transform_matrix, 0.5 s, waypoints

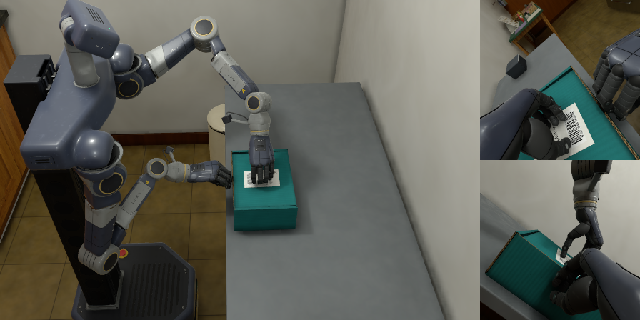R 392 5 879, 58 6 -81, 80 9 59, 5, tips 15 37 125, 21 57 125, 4 57 126, -13 57 122, -27 60 109. L 494 -5 916, 0 0 -100, -3 100 0, 26, tips 13 -27 124, 21 -68 125, 4 -68 125, -12 -69 121, -27 -72 109. Base. Camera 415 -1113 2044, 2 72 -69, 100 -3 0
right matrix: -0.113 0.804 0.584 0.392 0.994 0.093 0.064 0.005 -0.003 0.588 -0.809 0.879; gripper: 0.005; thumb: 0.015 0.037 0.125; index: 0.021 0.057 0.125; middle: 0.004 0.057 0.126; ring: -0.013 0.057 0.122; little: -0.027 0.060 0.109
left matrix: -1.000 -0.025 0.001 0.494 -0.025 1.000 0.005 -0.005 -0.001 0.005 -1.000 0.916; gripper: 0.026; thumb: 0.013 -0.027 0.124; index: 0.021 -0.068 0.125; middle: 0.004 -0.068 0.125; ring: -0.012 -0.069 0.121; little: -0.027 -0.072 0.109
base: 0.000 0.000 0.000

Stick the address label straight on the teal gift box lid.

right matrix: -0.113 0.805 0.582 0.407 0.994 0.093 0.064 0.005 -0.003 0.586 -0.811 0.879; gripper: 0.008; middle: 0.004 0.063 0.127; ring: -0.013 0.058 0.122; little: -0.028 0.060 0.109
left matrix: -1.000 -0.025 -0.005 0.492 -0.025 1.000 0.004 -0.005 0.005 0.004 -1.000 0.912; gripper: 0.027; thumb: 0.015 -0.026 0.125; ring: -0.012 -0.070 0.121
